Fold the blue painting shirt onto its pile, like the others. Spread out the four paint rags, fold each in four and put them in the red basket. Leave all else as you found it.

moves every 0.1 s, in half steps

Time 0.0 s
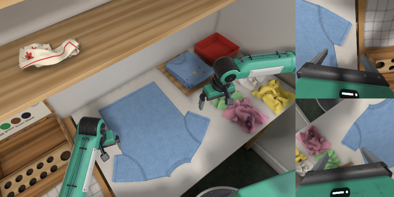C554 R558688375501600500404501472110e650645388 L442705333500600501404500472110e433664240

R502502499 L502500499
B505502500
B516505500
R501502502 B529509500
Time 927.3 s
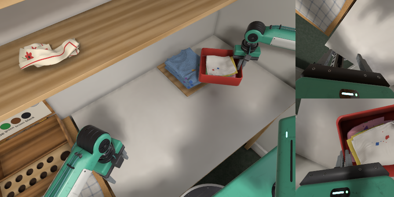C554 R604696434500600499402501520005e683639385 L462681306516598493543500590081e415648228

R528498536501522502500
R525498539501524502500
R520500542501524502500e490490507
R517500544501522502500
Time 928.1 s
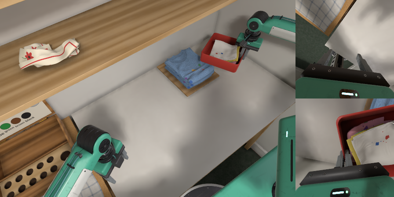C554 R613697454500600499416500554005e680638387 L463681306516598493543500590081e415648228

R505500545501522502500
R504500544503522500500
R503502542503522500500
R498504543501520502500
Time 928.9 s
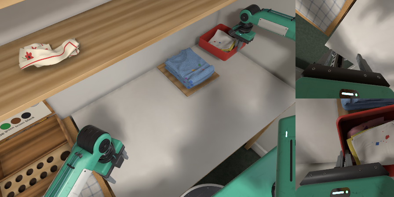C554 R612702475500600499437501577005e664637397 L462681306516598493543500590081e415648228

R485540545504516502500
R486544532503512500500
R488546521503508500500
R490548514501504502500
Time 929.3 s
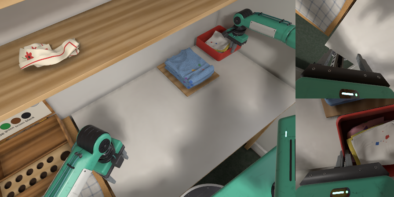C554 R609712482500600499443501582005e655641401 L462681306516598493543500590081e415648228

R494548509501502502500
R496540505
R497530500
R499522498
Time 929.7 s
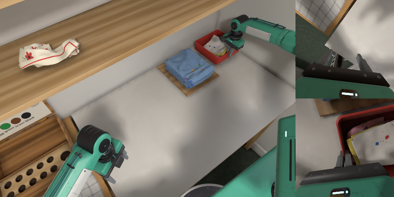C554 R608720483500600499443501582005e652645403 L462681306516598493543500590081e415648227

R500522497
R500518497503500500500
R500516497
R500512497
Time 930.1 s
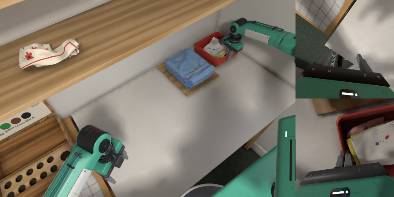C554 R608724483500600500443500582005e652647403 L462681306516598493543500590081e415648227

R502510499
R500506500
R499504498
hold
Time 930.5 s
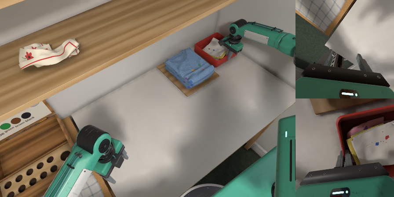C554 R608726483501600500443500582005e651648403 L462681306516598493543500590081e415648228

R500502497
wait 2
R500502497498500501510
R500500497498500501512
R502500496
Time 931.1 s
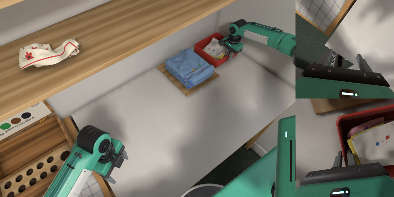C554 R608726483501600499443501582017e651648403 L462681306516598493543500590081e415648228

R504498495501500502500
hold
R500496497
R499488498
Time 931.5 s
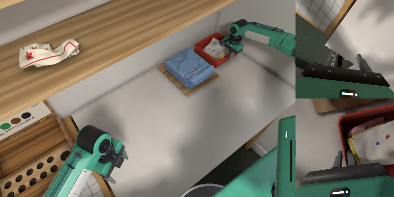C554 R609725483500600500443500582017e652648403 L463681306516598493543500590081e415648228

R500476497e496480501
R500460497e499474498
R500444497500500500503
R501434494500498500503
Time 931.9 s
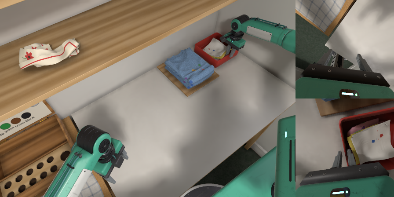C554 R609717483500600500443500582020e653643402 L462681306516598493543500590081e415648228

R501434487500498500504
R501440480500496500500
R502448472500492500508
R497458458500488500500
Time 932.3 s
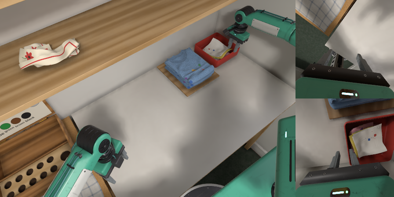C554 R609704479500600500441500580032e658639400 L462681306516598493543500590081e415648228

R492462447500488500508
R488468438500488500500e535478480
R485472430500486500507
R482474427500486500500
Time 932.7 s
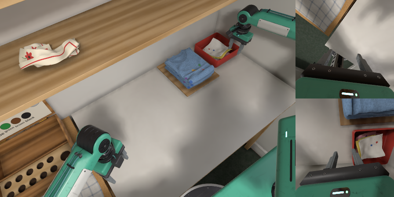C554 R606697467500600501433499574047e667635395 L462681306516598493543500590081e415648228

R481478428499488498506
R480480431497486500500
R481480432498486501506
R481480435500486500500
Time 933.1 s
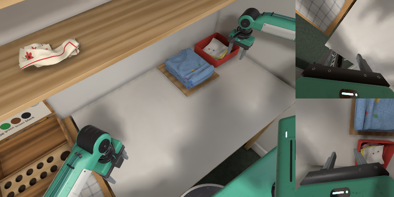C554 R602692452500600500426500567059e673635391 L462681306516598493543500590081e415648228

R481480435500486500505
R479482436498486501500
R479482436498486501505e505488494
R477484436500486500500
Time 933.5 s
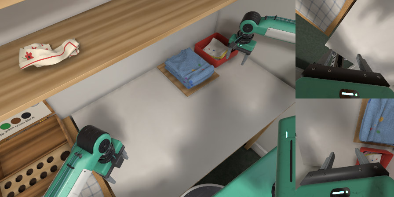C554 R597688439500600500419500559069e677634389 L462681306516598493543500590081e415648228

R475484434500486500505
R475486434499486498500
R475486437500486500504
R474490440498486501500
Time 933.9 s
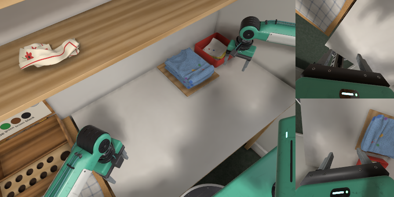C554 R593685427501600500414500551078e678633388 L462681306516598493543500590081e415648228

R477492443498488501500
R482496454500490500500
R487496468500492500500
hold
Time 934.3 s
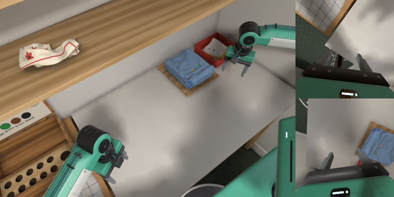C554 R588683416500600501410500543078e677632388 L462681306516598493543500590081e415648228

R498500494500500500503
R502502499500500500500
hold
hold
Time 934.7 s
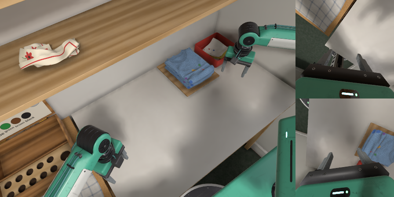C554 R587683416500600500410500543081e677632388 L462681306516598493543500590081e415648228

hold
hold
hold
hold
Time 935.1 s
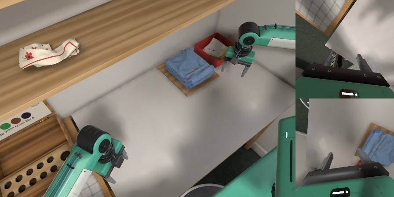C554 R587683416500600500410500543081e677632388 L462681306516598493543500590081e415648228

hold
hold
hold
hold
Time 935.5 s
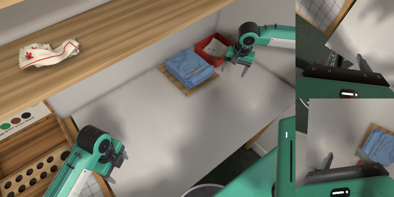C554 R587683416500600500410500543081e677632388 L462681306516598493543500590081e415648228

done
